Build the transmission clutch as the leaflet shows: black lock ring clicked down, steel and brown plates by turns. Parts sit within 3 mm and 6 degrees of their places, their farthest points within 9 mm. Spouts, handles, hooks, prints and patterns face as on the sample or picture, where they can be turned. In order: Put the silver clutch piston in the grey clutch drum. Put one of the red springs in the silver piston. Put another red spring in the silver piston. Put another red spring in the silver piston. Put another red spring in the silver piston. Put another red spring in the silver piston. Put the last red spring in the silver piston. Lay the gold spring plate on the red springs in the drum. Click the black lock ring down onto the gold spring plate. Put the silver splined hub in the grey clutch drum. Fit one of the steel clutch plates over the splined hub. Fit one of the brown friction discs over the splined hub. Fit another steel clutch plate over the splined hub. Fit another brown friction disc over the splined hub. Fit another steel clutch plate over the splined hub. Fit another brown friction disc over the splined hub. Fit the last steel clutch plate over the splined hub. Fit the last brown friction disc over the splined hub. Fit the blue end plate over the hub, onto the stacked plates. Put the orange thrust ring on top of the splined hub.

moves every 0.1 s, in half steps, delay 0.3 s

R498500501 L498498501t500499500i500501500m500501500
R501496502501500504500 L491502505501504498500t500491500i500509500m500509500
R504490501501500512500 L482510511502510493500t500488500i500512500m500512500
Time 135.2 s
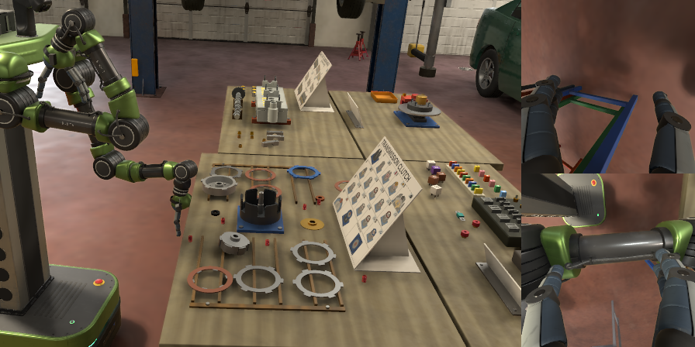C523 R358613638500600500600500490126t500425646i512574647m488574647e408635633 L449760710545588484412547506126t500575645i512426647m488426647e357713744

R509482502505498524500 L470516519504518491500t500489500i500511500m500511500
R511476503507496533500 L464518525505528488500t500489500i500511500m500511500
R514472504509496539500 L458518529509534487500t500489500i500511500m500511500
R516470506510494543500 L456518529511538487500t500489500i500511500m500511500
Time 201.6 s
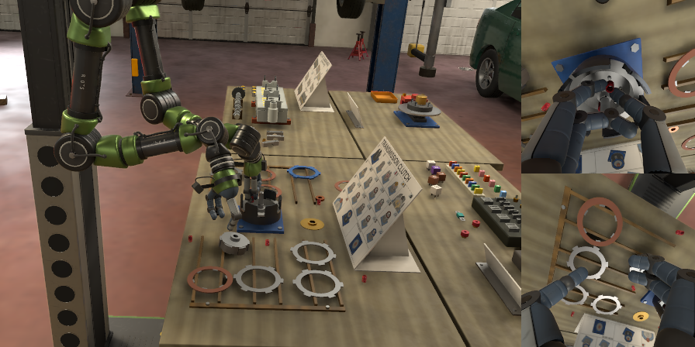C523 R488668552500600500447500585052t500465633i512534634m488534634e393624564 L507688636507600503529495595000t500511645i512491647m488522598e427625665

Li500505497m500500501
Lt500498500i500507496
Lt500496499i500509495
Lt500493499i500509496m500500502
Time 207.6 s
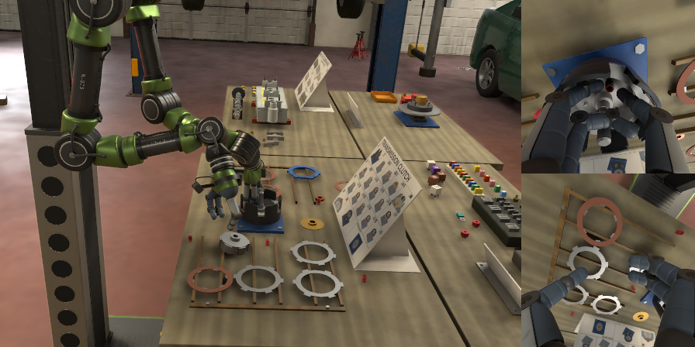C523 R488668552500600500447500585052t500465633i512534634m488534634e393624564 L507694636507600503529495595000t500521647i512486646m488524598e427625664

Li500485503m500493501
Li500487501m500492501
Li500489500m500493501
Li500491499m500495500
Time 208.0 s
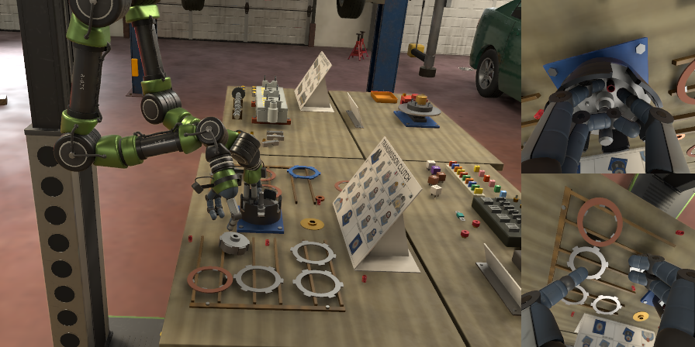C523 R488668552500600500447500585052t500465633i512534634m488534634e394624564 L507694636507600503529495595000t500521647i512486648m488524598e427625664

Li500492499m500499501
Li500493499m500504502
Li500494501m500507500
Li500494503m500508498
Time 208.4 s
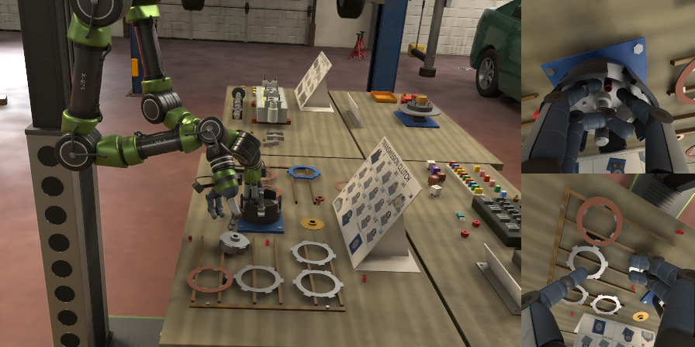C523 R488668553500600500447500585052t500465633i512534634m488534634e394624564 L508694637507600503529495596003t500521647i512483646m488518596e427625665

Li500497503m500508498
Li500499503
Li500498503m500503497
Li500495503m500498496
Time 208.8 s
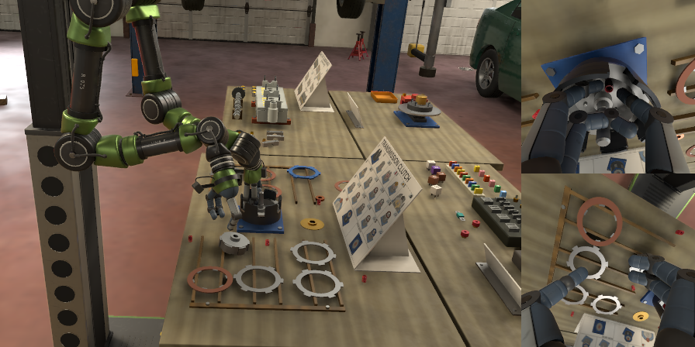C523 R488668552500600500447500585052t500465633i512534634m488534634e394624564 L507694636507600503529495596000t500521647i512486645m488523598e427625664

Li500491504m500495499
Li500487504m500492502
Li500484503m500492501
Li500486501m500493501
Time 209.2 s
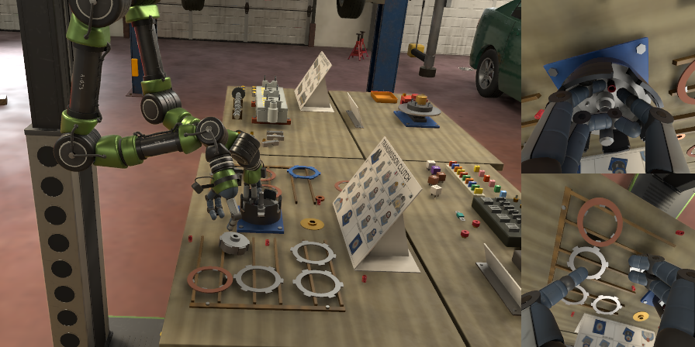C523 R488668552500600500447500585052t500465633i512534634m488534634e394624564 L507694635507600503529495595000t500521647i512489646m488525598e427625664

Li500489499m500496501
Li500491499m500500503
Li500492499m500504503
Li500493500m500507499
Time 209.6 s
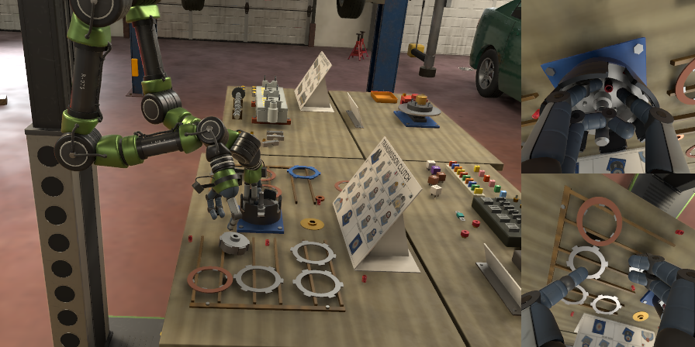C523 R488668553500600500447500585052t500465633i512534634m488534634e394624564 L508694637507600502529496596003t500521647i512483648m488518596e427625665

Li500493502m500508498
Li500494503m500508498
Li500497503
Li500498503m500503497
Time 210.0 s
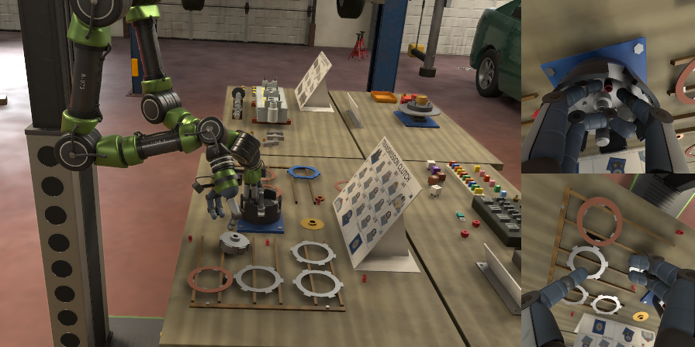C523 R488668553500600500447500585052t500465633i512534634m488534634e394624564 L508694636507600503529495596001t500521647i512484645m488521598e427625665

Li500496503m500498495
R499500502 L499502502i500494503m500495498
R488508518 L501478502i500490504m500493501
R477522536499500498500 L501446502i500487504m500492501
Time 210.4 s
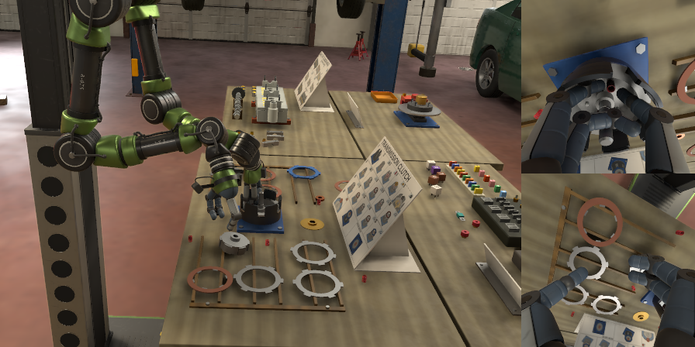C523 R488668552500600500447500585052t500465633i512534634m488534634e394624564 L507694635507600503529495595000t500521647i512488646m488526599e427625664

R461536559 L500406500i500487502
R451546575499500496500 L501382504499498498500i500500499m500497499
R443552585499500496500 L508396535498494499500t500499500i500506497m500502499
R442554589499500496500 L520432576495488497500t500499499i500508497m500505499
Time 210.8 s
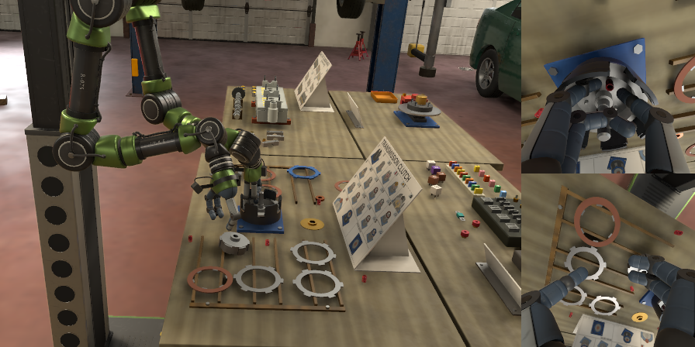C523 R487669555500600500447500585052t500465633i512534634m488534634e392624563 L507692636506600503529495595004t500521647i512480650m488519599e427625665

R443556591501500496500 L530474610493484496500
R444556593501500496500 L536506625492482494500t500499499
R443556591501500496500 L535526629492482494500m500502500
R442554589501500496500 L535536629492482494500
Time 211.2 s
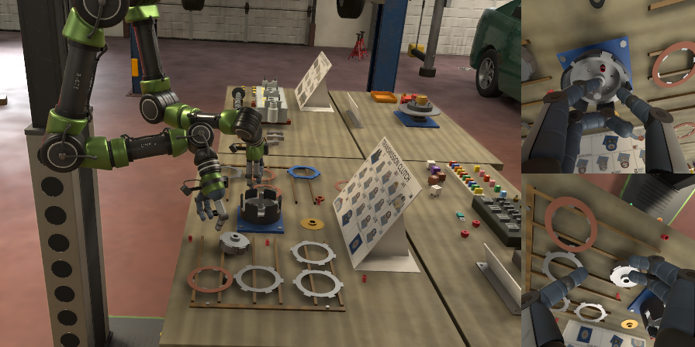C523 R478678568503600499447502585052t500465633i512534634m488534634e386622555 L509675641508600502526496596004t500520647i512481648m488518598e426625667

R447550582 L535538627492484494500
R454544572501500498500 L535540627494484493500
R464534556 L535540627493482491500
R474524541 L534540625493482491500
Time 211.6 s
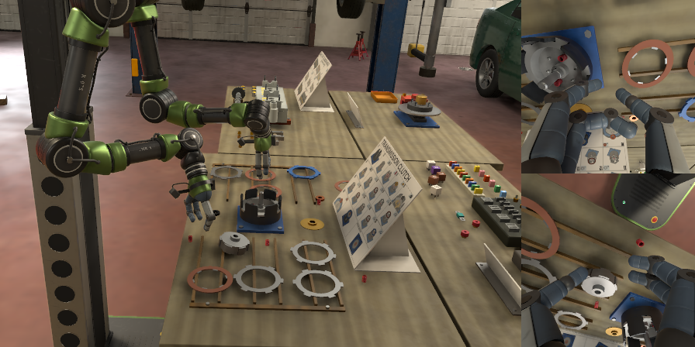C523 R469687584506600498447504585052t500465633i512534634m488534634e390622546 L516677662511599497516501599000t500520646i512483647m488521597e424626671

R482514524500500500500 L532536618494484493500
R491506513 L528532606494486493500
L524524585496488495500
L516518562497492497500
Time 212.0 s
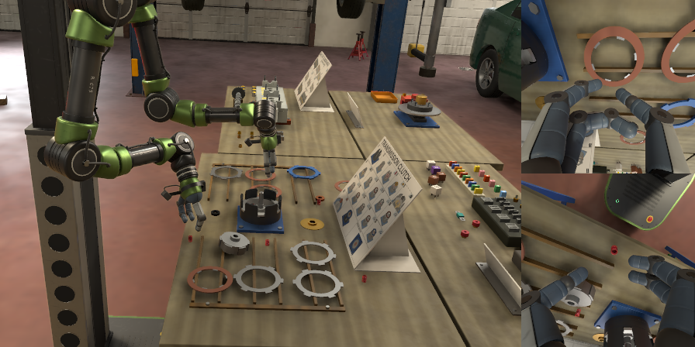C523 R462694595507600498448505585052t500465633i512534634m488534634e398623543 L523685687515599493505506600000t500520646i512483647m488522597e428625675

L508510535499494498500
L503504516
hold
hold
